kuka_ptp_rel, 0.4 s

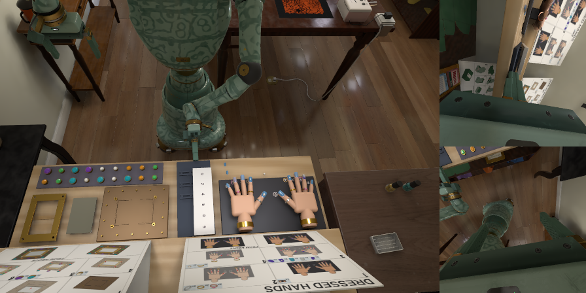R joints 120 66 -86 121 -117 136 -173, 369 -295 1134, -6 1 -100, 1 -100 -1, 110. L joints 67 5 -126 75 13 -105 74, 561 46 793, 99 4 -14, 14 0 99, 0. Torso joints 315. Base. Camera 984 74 1682, -47 7 -88, 5 100 5

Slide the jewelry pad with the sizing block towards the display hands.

L: PTP_REL {A1 0.36, A2 1.28, A3 1.68, A4 3.62, A5 1.79, A6 -1.72, A7 -1.21}
L: GRIP(15.0)
